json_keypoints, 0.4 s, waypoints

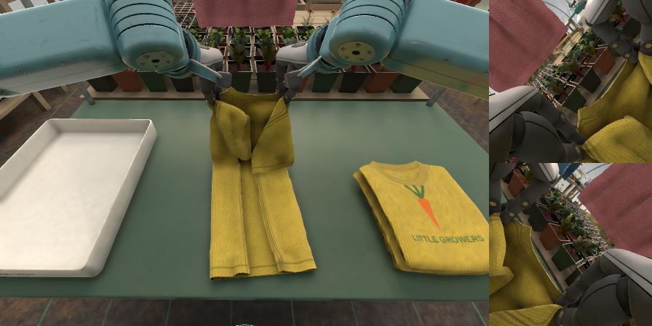R 604 -89 183, 21 0 -98, 91 36 19, 0, tips 15 37 125, 21 51 126, 1 51 126. L 592 66 184, 20 0 -98, -95 25 -20, 0, tips 13 -40 124, 22 -49 125, 5 -49 125. Base. Head 0 50. Camera 198 0 435, 64 0 -77, 0 -100 0
{"right": {"points": [579.4, -88.5, 300.3, 594.9, -92.5, 180.9, 613.2, -85.3, 184.7], "thumb": [15.2, 36.8, 124.9], "index": [21.1, 51.4, 125.9], "middle": [1.3, 50.6, 125.9]}, "left": {"points": [567.8, 65.9, 301.5, 582.6, 68.3, 182.0, 601.6, 63.4, 185.9], "thumb": [13.1, -39.6, 124.4], "index": [21.9, -49.5, 125.4], "middle": [4.7, -48.7, 125.5]}, "base": [0.0, 0.0, 0.000], "head": [0.000, 0.874]}

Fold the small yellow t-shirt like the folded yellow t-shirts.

{"right": {"points": [579.4, -88.5, 300.1, 594.9, -92.5, 180.8, 613.2, -85.2, 184.6], "thumb": [19.2, 71.3, 108.8], "index": [18.6, 27.4, 113.6], "middle": [4.7, 38.9, 119.2]}, "left": {"points": [567.8, 65.9, 301.3, 582.7, 68.3, 181.8, 601.6, 63.4, 185.8], "thumb": [19.5, -72.8, 107.5], "index": [17.9, -25.9, 112.6], "middle": [5.5, -37.0, 118.6]}, "base": [-12.7, -1.6, 0.000], "head": [0.000, 0.872]}
